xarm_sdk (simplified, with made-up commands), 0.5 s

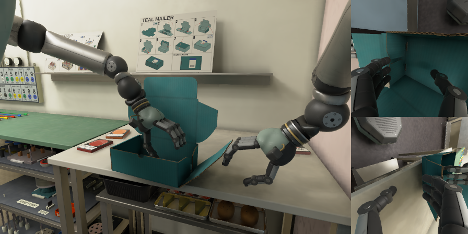R 458 -416 67, 7 71 -70, 8 70 71, 56, tips 0 -38 145, 23 36 147, 0 36 147, -23 36 147. L 498 -195 76, -5 -59 -80, 7 80 -59, 88, tips 0 56 145, 23 -49 146, 0 -49 147, -23 -50 147. Base. Camera -68 -441 315, 91 35 -21, 36 -93 0
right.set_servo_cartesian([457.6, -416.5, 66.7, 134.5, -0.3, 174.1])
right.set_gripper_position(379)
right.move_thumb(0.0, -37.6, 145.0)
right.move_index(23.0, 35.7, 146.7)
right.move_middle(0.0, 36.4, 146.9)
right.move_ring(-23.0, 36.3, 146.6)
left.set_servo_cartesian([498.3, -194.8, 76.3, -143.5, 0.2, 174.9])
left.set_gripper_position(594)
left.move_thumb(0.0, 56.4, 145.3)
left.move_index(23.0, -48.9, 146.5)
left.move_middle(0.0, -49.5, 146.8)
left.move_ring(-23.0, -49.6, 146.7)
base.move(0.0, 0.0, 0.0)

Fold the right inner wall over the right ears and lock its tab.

right.set_servo_cartesian([479.1, -421.4, 62.4, 134.6, -0.3, 174.0])
right.move_thumb(0.0, -37.7, 144.9)
right.move_index(23.0, 36.3, 146.8)
right.move_middle(0.0, 36.4, 147.0)
right.move_ring(-23.0, 36.1, 146.2)
left.set_servo_cartesian([502.3, -146.7, 63.0, -162.3, 0.1, 174.4])
left.set_gripper_position(445)
left.move_thumb(0.0, 45.0, 144.9)
left.move_index(23.0, -39.1, 146.5)
left.move_middle(0.0, -39.5, 146.8)
left.move_ring(-23.0, -39.3, 146.7)
base.move(0.0, -0.1, 0.0)
